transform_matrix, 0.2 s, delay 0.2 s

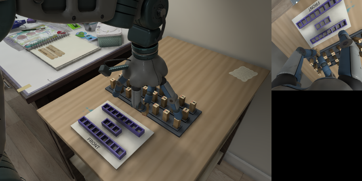R 535 -141 115, 1 0 -100, 97 25 1, 11, tips 0 -14 157, 98 0 156, 0 16 157, -98 0 156. Base. Camera 236 -398 499, 54 53 -65, 68 -73 -3
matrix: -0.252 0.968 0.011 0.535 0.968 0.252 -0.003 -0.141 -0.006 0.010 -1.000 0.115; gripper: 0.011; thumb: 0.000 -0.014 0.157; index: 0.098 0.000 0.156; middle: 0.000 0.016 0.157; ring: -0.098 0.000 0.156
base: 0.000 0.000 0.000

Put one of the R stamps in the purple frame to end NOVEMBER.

matrix: -0.009 1.000 -0.004 0.506 1.000 0.009 0.000 -0.142 0.001 -0.004 -1.000 0.105; gripper: 0.000; thumb: 0.000 -0.006 0.153; index: 0.097 0.000 0.156; middle: 0.000 0.002 0.150; ring: -0.097 0.000 0.156
